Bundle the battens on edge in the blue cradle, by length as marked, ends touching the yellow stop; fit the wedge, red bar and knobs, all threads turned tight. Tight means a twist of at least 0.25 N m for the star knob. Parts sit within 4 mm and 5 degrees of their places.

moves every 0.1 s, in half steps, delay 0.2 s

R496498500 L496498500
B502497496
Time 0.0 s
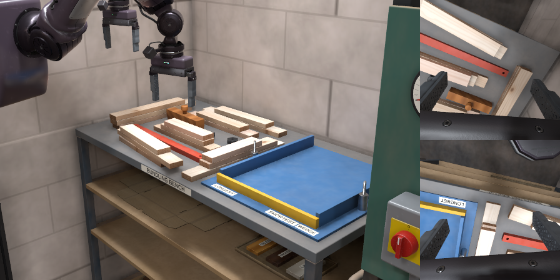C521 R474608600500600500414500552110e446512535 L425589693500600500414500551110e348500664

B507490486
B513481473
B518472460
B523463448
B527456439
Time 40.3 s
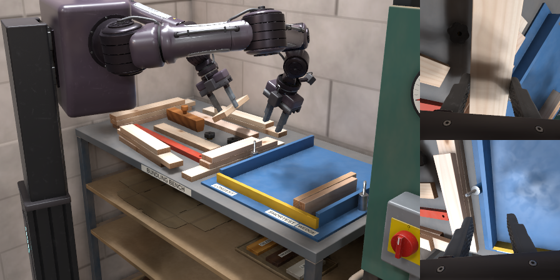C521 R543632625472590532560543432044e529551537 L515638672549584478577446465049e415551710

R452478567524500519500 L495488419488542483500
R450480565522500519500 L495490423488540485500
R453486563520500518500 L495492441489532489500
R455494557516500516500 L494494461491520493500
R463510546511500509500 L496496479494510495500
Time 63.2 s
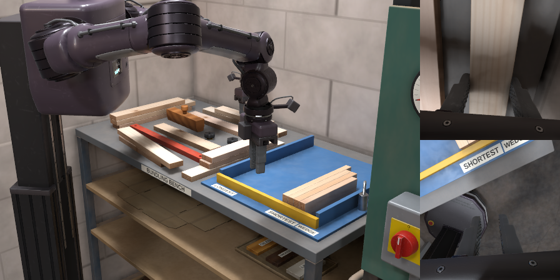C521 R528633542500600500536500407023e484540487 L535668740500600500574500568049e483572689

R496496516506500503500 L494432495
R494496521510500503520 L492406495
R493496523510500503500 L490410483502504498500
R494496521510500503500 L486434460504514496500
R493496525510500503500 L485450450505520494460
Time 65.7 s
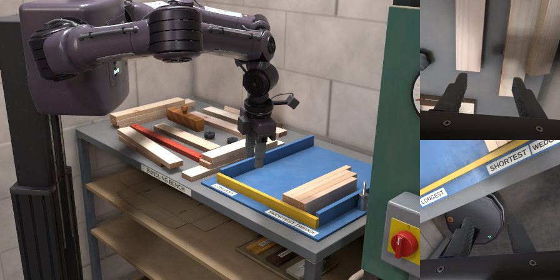C521 R527632552496599512536513408043e485542488 L545649714500600500574500568059e475557697

L554546506e594540400
L538558506502498498500e572570399
L518566502e543582418
L502564498500500498500e515570451
L492550497e500546478
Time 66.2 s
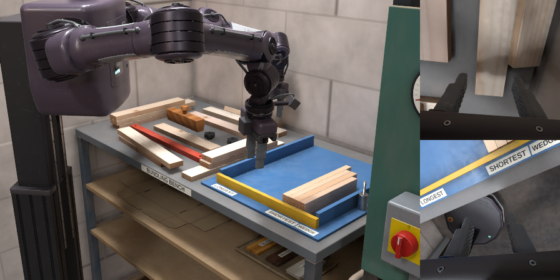C521 R528633552495599512536513408043e485542488 L558664715499600500573501568059e496571674

L490536499e497526494
L492518499e496512500
L494504497
hold
L492496495500500498460
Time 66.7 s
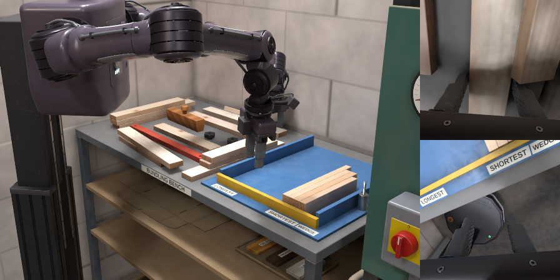C521 R527632552496599512536513408043e485542488 L558673716500600500573501568059e496577672

L492496497500500498460
L492496497500500500460
hold
L494496495500500500460
L494496495500500500490
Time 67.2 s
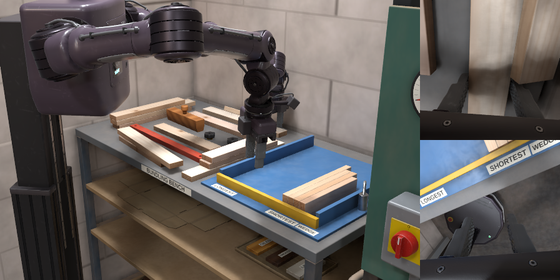C521 R527632552496599512536513408043e485542488 L558673716500600500573500568050e495577672

L494496495502500500490
L489498495502500498490
L483498490
L477498485
L478498483
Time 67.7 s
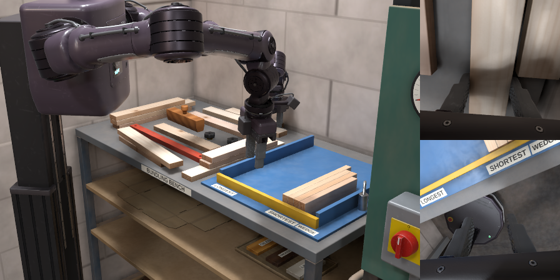C521 R527632552495599512536513408043e485542488 L557673715500600500573500568050e495575674

L478498483
L480498484498498500510
L485496486498498500509
hold
hold
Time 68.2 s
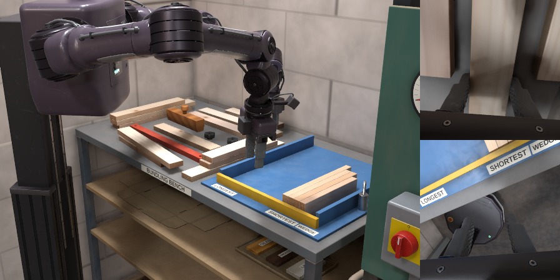C521 R527632552495599512536513408043e485542488 L553673711500600500573500568050e490569682

hold
L496480498
L496460498
L489436505
L480416514
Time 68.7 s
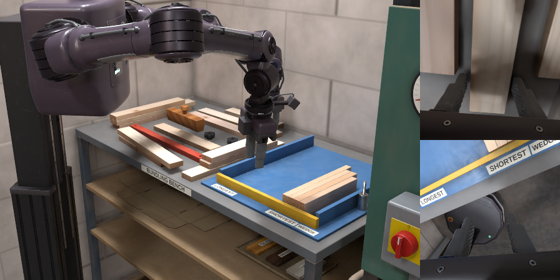C521 R527632552495599512536513408043e485542488 L553669711500600500573500569059e489566684

L467416528
L455428541500502500500
L455448539
L467464528
L482478514
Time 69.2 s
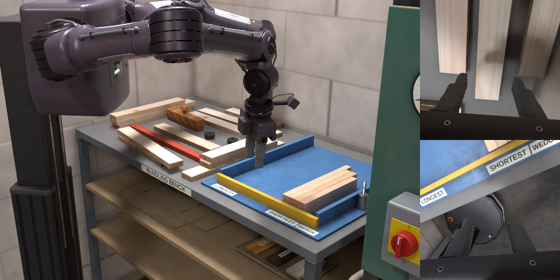C521 R527632552496599512536513408043e485542488 L545650720500600500573500568059e478555695

L492490503
hold
hold
L496498498
hold
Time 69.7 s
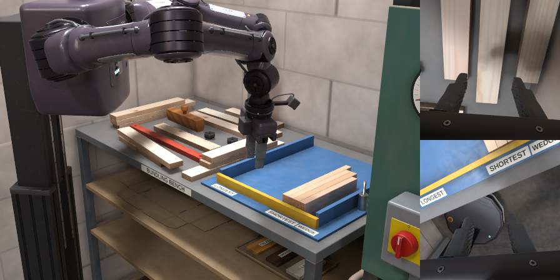C521 R527633552495599512536513408043e485542488 L543647722500600500573500568059e476554697

L494500501
L480504516
L464510534
L448518553
L443530558
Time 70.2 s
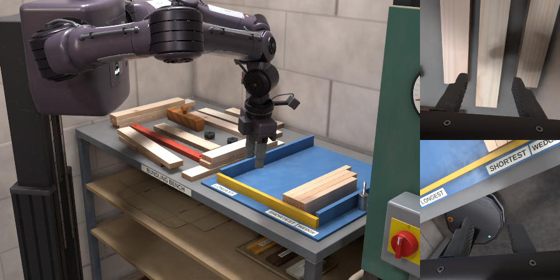C521 R527632552495599512536513408043e485542488 L539649726500600500573500568059e474555698

L457554545
L473570525
L489574507
L496566498
L496548498
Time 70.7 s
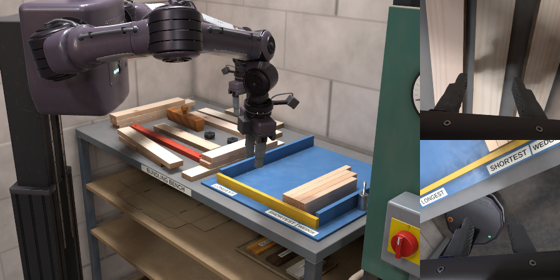C521 R527632552496599512536513408043e485542488 L530665737500600500573501568059e473562699

L496528498502500498460
L496510498500500498460
L496500498500500500460
hold
L496496498
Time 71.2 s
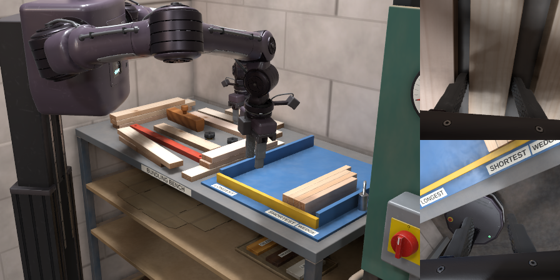C521 R527632552496599512536513408043e485542488 L530673737500600500574500568059e475567697

L496496498500500500490
R496498502 L496490498500500500490
R495498506502500500500 L496468498500500500490
R497498510506500503500 L496442498
R496496514508500503500 L496414498
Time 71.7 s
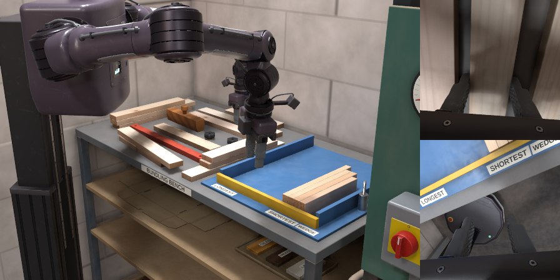C521 R527632553495599513536514408043e485542488 L530670737500600500574500568050e474565698

R494496519508500503500 L495396493502502498500
R493496525510500503500 L492394479502508496500
R493494527512500503500 L490410461502516496500
R494494532514500504500 L487444432505528492500
R494494534513500506500 L486474408510538487500
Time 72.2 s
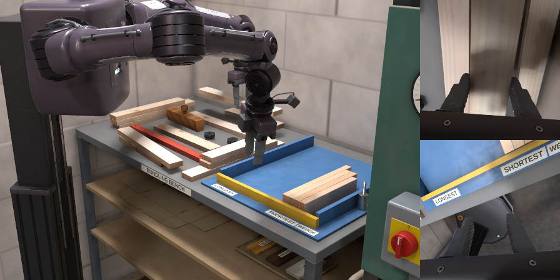C521 R527631559492597521536523409043e485544488 L529646733502600502578497563050e461555705

R494494536513500506500 L485488396508544483500
R494494540515500506500 L486490392506546483500
R494494540517500506500 L486492388504546482500
R494494540515500506500 L484494388504548482500
R493492542516500504500 L482492387502548482500
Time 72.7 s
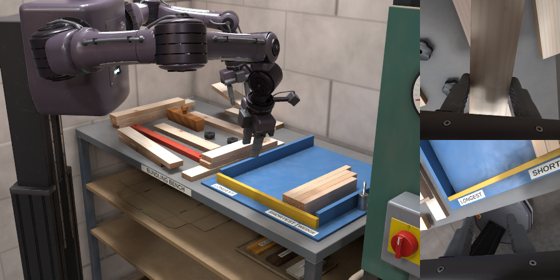C521 R525630570486593535534537414043e487548490 L526642705519598505595480526050e441560710

R491492541515500506500 L484490388500546480500e464516500
R494492540517502506500 L485492386498546480500
R496492540517502506500 L485492384496548481500
R494492540515500506500 L481492385494548483500
R494492540515500506500 L481490385494548481500e490504499
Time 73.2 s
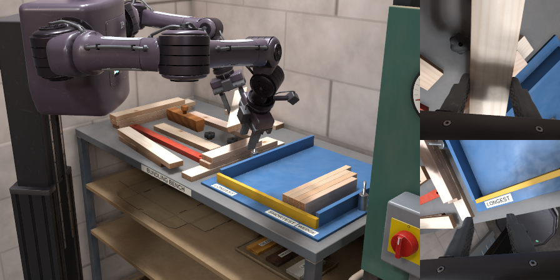C521 R524628582481586548531552420043e488553492 L523640674537593493591463482050e431563710

R494492540515500506500 L481490385492546481500e500502498
R494492540515500506500 L481490383490546483500e512500499
R494494540516500504500 L479492381488548485500e524496501
R492496537516500504500 L479492383488548485500e536494498
R492500533512500503500 L479490385487546487500e550486500
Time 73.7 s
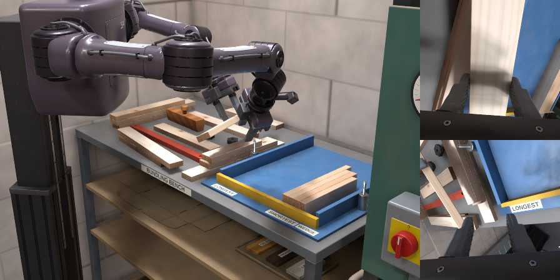C521 R523627593477577560527564429043e490559495 L518638642543584467567446448050e431563710

R493504529508500503500 L477490385485546488500e566478499
R493508525506500503500 L474492386483546490500
R492512521504500500500 L478492395483544490500
R490514517 L481492419487534492500
R490514513502500500500 L486494444492522497500
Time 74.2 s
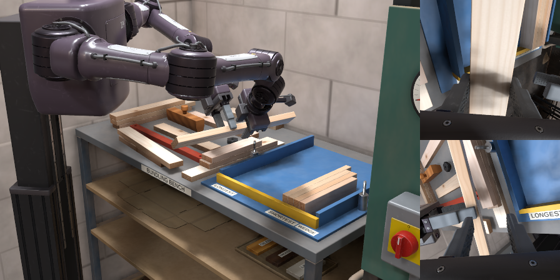C521 R522629602474571565526570434043e491563498 L513636611531573440533432435050e447559709

R491512511 L491496471496510500500
R493510509 L495498491498504500500
R493508507
R493506505
hold
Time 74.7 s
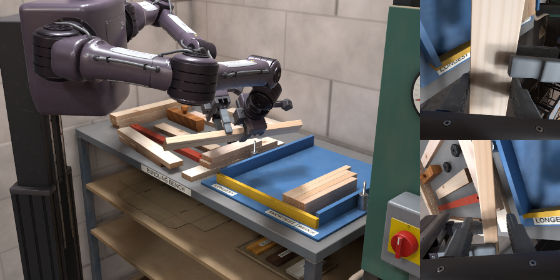C521 R520632605474571566526571434043e491566500 L511636604525570434525429434050e453559707

hold
hold
R498498498500500500472
hold
R496498500
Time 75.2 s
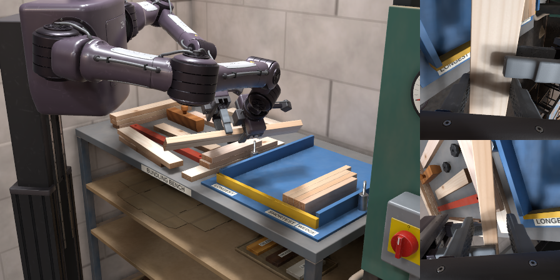C521 R520633606474571566525571434043e491566501 L511636603525571434525429434050e454559707

hold
hold
hold
hold
hold
L498498498500500498523
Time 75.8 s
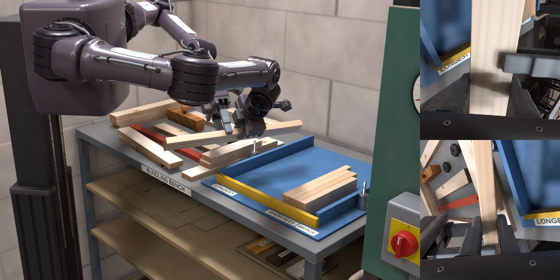C521 R520633606474571566526571434019e491566501 L511636603525571434525429434050e454559707

R496498498500500500494
R496498498
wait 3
L493490507
L488476521
L489466545502494500500
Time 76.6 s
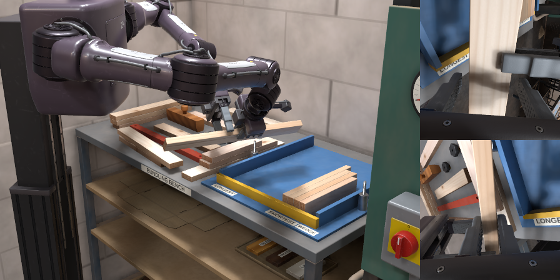C521 R520633606474571566525571434019e491566501 L511635604525570434525429434073e452559708

L494462574506482503500
R503498490498502498500 L504476593509470505500
R517500474492504497500 L517498599513460508500
R533502453487506494500 L525512601515454512500
R550504435481508494500 L529516604515452512500
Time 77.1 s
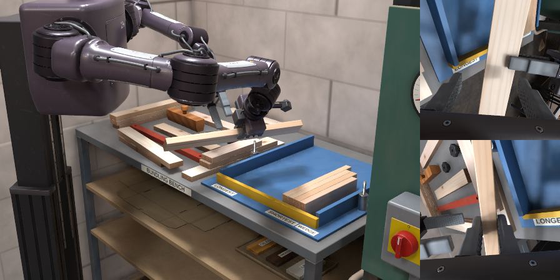C521 R521633604475572565525569433019e491565500 L511628622534574442538433436073e430561710

R559506422477510493500 L527518604515450512500e480506498
R560506416475512491500 L523520603513450513500e494508497
R558506416473512491500 L522518605510452515468e506500501
R560504414473512493500 L520516605510452517500e516498504
R562504416473510493500 L521514603510452517500
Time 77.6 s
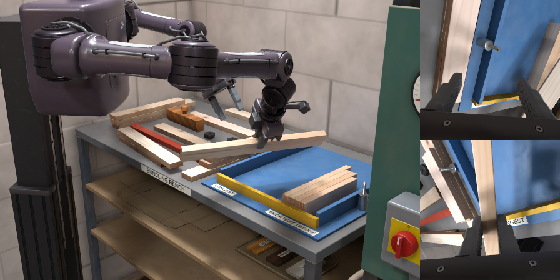C521 R536635585486585550523552418019e492556500 L518634652544585471572447455073e424562709

R562506416473510493500 L519514601508452517500
R560504416472512495500 L519512601504450517500
R553502421474510495500 L517512601504450517500
R544500434480508496500 L517510601502452518500
R529500453484506498500 L515506598500452518500
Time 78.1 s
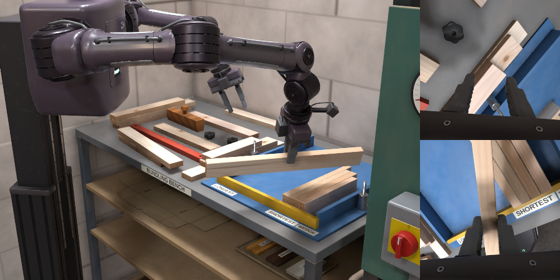C521 R554637562495596527516527405019e493550508 L524638681537593496593463492041e431560710

R515500472490504499500 L515504598498452518500
R503498488 L515508598496452518500
L515510596496452518500
L516510594494452515500
L516516594494456513500
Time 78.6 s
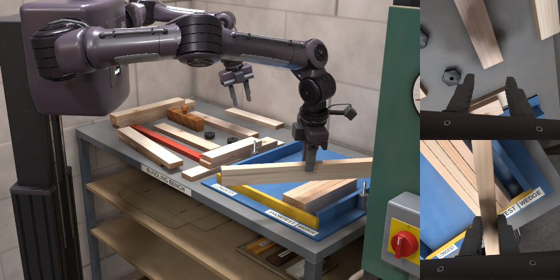C521 R561637554498598517512517402019e494549513 L529641709518598507591480537041e445558709

Re501504510 L517526597495462511500e592492472
L516536592495472508500e594494466
L517540586500486502500
L510546570502496500500
L507536549
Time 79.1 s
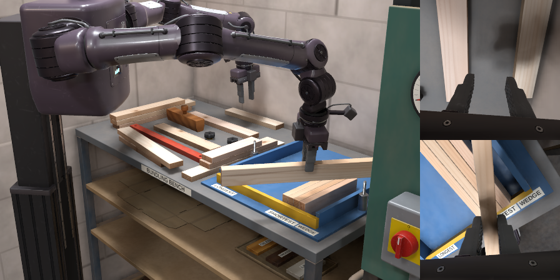C521 R561637554498598517512517402019e494549513 L534649736505600504574493567041e467558702

L503520530
L499506512
hold
hold
hold
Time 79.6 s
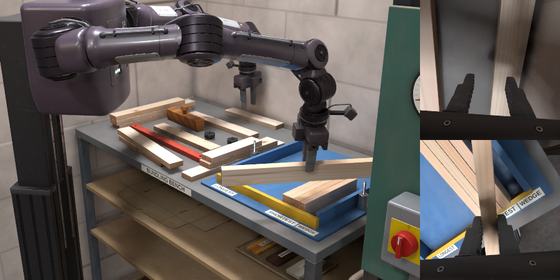C521 R561637554498598517512518402019e494549512 L536656746505600505574493567041e477563696

hold
hold
L493496493
R494498497
R492498497
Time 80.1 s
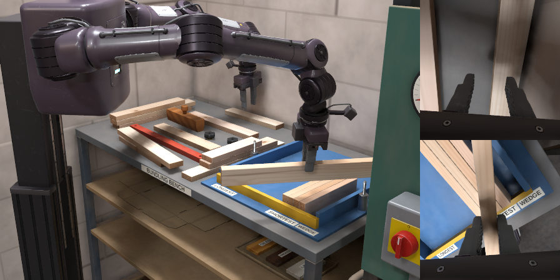C521 R561637554498598517512518402019e494549513 L536656746505600505574493567041e476563696

hold
hold
L494518503
L491538511
L491550511
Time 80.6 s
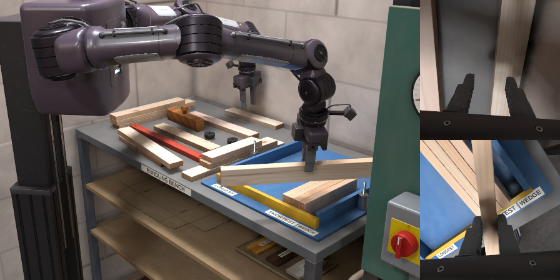C521 R560637554498598517512518402019e494549512 L536658746505600505574493567041e477564695

L491550507
L492538501500500500500
L492522495
L483508486
L472504479
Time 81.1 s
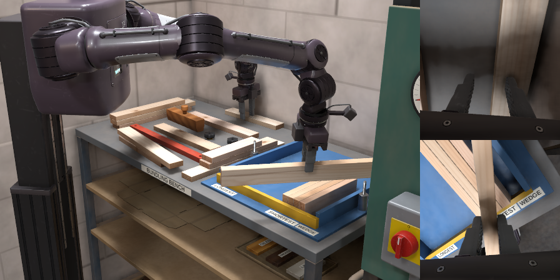C521 R561637554498598517512518402019e494549512 L535669749505600505574493567040e483576688

L469502474
L469502472498500502500
L469502472
L469500472
L471500473
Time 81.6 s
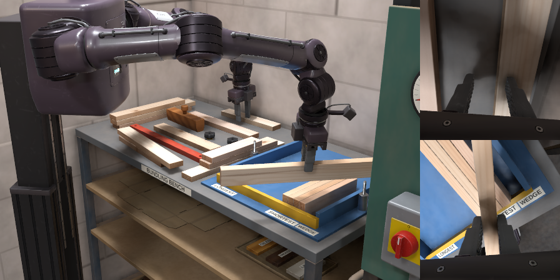C521 R560637554498598517512517402019e494549512 L530670744506600505574492567041e470568699

L474498477
L484478484
L497458490498500502518
L526444485496500504500
L549444477493500507500
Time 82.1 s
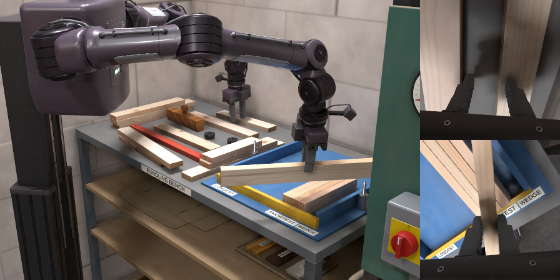C521 R560637554498598517512517402019e494549512 L526665740505600505574493567041e462564704

L551458476495500508500
L536472480497500506500
L515482490
hold
hold
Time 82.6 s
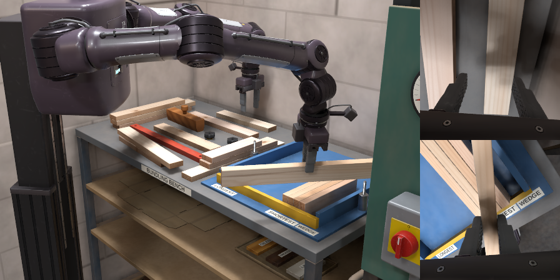C521 R561638553498598517512518402019e494549512 L537656736500600500574500567059e478565695

L492498495
hold
L496500496
L497508506500498500500e533516472
L496520516498496500500e554534448
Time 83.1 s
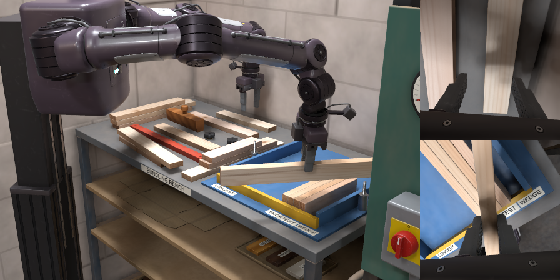C521 R561637554498598517512517402019e494549512 L537656736500600500574500567059e479565694

L498534520500496498500e551552441
L500544514e529556455
L495548506500498500500e506540481
L490542499e496524496
L491532495
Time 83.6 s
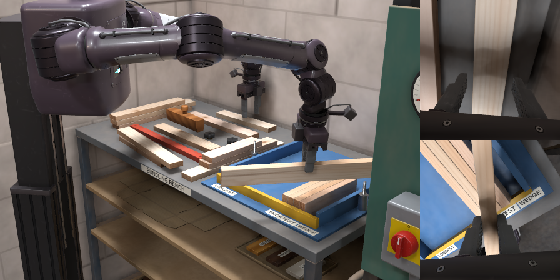C521 R561638554498598517512518402019e494549512 L538667741500600500572500569059e487575684

L493522493500500498460
L494510495502500500460
L494498495502500500460
hold
L492494495500500498460
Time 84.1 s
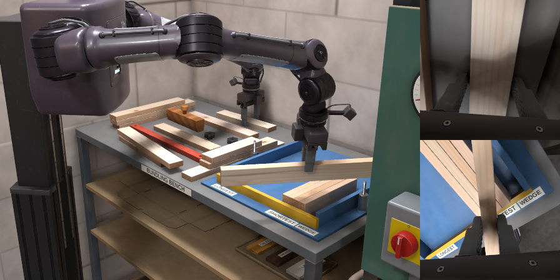C521 R561637554498598517512518402019e494549512 L538673741500600500572500569053e486579683

L492496497500500498490
L494492497500500500490
L494474495500500500490
R496498498 L495450493
L492422495
